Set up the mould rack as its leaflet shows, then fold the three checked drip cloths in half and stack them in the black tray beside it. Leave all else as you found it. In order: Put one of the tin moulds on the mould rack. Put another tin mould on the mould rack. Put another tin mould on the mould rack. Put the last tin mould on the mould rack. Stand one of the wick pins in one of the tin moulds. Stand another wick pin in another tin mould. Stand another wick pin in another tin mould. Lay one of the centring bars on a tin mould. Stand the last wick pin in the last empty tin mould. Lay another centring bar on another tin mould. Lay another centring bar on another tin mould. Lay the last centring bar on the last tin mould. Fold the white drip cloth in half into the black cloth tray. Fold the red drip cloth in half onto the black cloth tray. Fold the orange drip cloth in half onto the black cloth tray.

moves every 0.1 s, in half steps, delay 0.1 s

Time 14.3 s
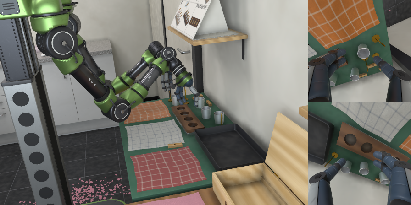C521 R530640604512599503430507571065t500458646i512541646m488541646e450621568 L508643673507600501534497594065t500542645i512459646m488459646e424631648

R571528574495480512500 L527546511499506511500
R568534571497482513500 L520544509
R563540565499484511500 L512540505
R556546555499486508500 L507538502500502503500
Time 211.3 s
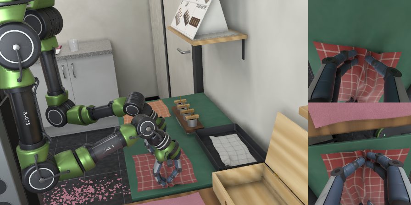C521 R498667490499600500401499484002t500504642i512525646m488520646e404623451 L487667541500600499599500517018t500523645i512485646m488491647e388623563

Lt500492498i500506499m500506498
Li500505499
Lt500496499i500505499m500503499
Lt500497500i500505499m500503500
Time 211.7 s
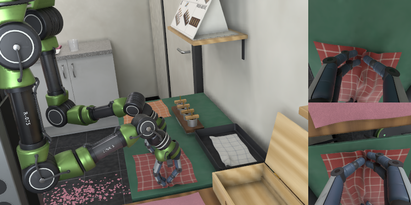C521 R498667490499600500401499484002t500504642i512525646m488520646e404623451 L487667541500600499598500517007t500516643i512488645m488497644e388623563

hold
hold
Lt500497499i500504499m500503499
Lt500496499i500504499m500504499
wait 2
Li500503499
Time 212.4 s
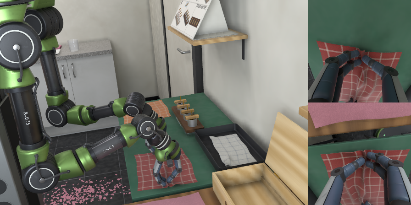C521 R498667490499600500401499484002t500504642i512525646m488520646e404623452 L487667541500600499599500517002t500514644i512491645m488498645e388623563

Rt500505498i500491499m500496499 Lt500493497i500506498m500506497
Rt500508496i500489498m500493498 Lt500490496i500508497m500509496
hold
Rt500507496i500488497m500493498
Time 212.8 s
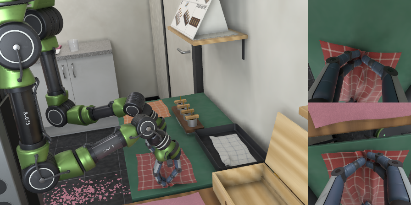C521 R498667490499600500401499484000t500505642i512522645m488520645e404623452 L487667541500600499599500517000t500513643i512495644m488499645e388623563

Rt500508496m500492498 Lt500491497i500506498
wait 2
Lt500491496m500509496
Li500505498
R497500500
R497498500 L498500501
R498496501 L498496501
R500492500 L498492501
R500486500 L497488500t500491497
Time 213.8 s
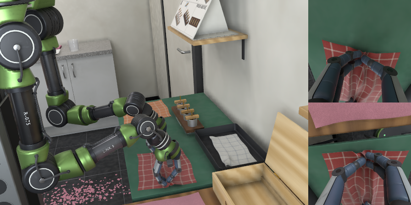C521 R498667490500600500401500484000t500506642i512521645m488520646e404623451 L488667541500600499599500517000t500512643i512497644m488500645e388623563

R499482498i500491498m500491497 L497484500
R497480500 L497480500
R497476500 L497476500i500505498m500509496
R498472501 L499472498t500491496
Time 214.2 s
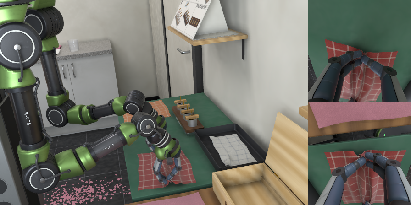C521 R498664490500600500401500484000t500506642i512520646m488520646e404623452 L487664541500600499599500517000t500511643i512497644m488500645e389623563

R500468500 L499470498m500510496
R500466500 L500466500
R500466500 L498464501
R500464500 L498464501
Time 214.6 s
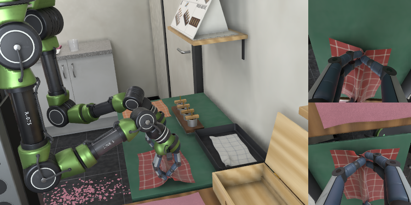C521 R498660490500600500401500484000t500506642i512520646m488520646e405623452 L488659541500600499599500517000t500511643i512497644m488500646e390623563

R500464500 L497464500
R501462502 L498462501
R501460502499500498500 L500462500502500499500
R501458502500500497500 L500458500
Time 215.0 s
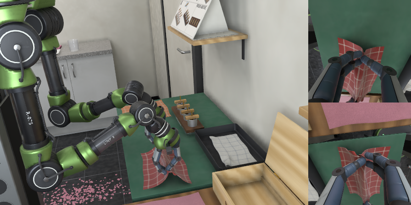C521 R499654490500600500401500484000t500506642i512520646m488520646e407623453 L488654541500600499599500517000t500511643i512497644m488500646e391623562

R501456502 L500456500502500496500
R504454502502500496500 L501454502502498496500
R504454502501500494500 L501454502502498496500
R504456502501500494500 L501456502502498496500
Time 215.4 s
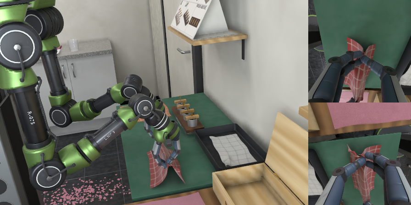C521 R499647491502600500401502484000t500506642i512520646m488520646e409623454 L488647541502600500598498518000t500511643i512497644m488500646e393623561

R503458503501500494500 L500458503502500496500
R503464503 L498464501
R501470502500498497500 L498470501500500497500
L500480500
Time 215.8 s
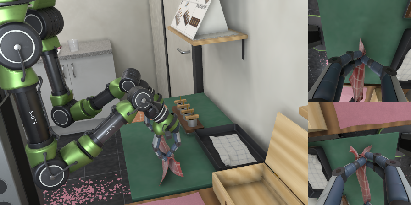C521 R500640491504600501401505484000t500506642i512520646m488520646e410623455 L488641541504600501598496518000t500511643i512497644m488500646e395623561

R500490500
hold
hold
hold
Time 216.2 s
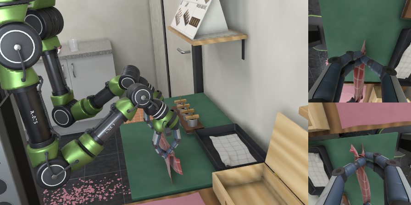C521 R501639491505600501402505483000t500506642i512520646m488520646e411623455 L489639541505600501598495518000t500511643i512497644m488500646e395623561

hold
hold
hold
hold
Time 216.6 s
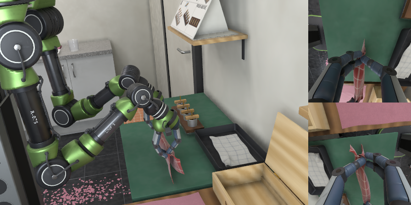C521 R501639491505600501402505483000t500506642i512520646m488520646e411623455 L489639541505600501598495518000t500511643i512497644m488500646e395623561

hold
hold
hold
hold
